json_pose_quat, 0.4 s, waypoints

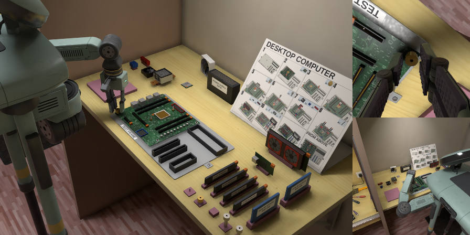R 488 147 892, 1 0 -100, -57 82 0, 24. Base. Camera -71 -976 1761, 48 65 -60, 80 -59 0
{"arm": {"position": [0.488, 0.147, 0.892], "rotation": [0.006, -0.299, 0.954, -0.001], "gripper": 0.024}, "base": [0.000, 0.000, 0.000]}

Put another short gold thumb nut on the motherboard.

{"arm": {"position": [0.488, 0.145, 0.897], "rotation": [0.006, -0.308, 0.951, -0.001], "gripper": 0.027}}
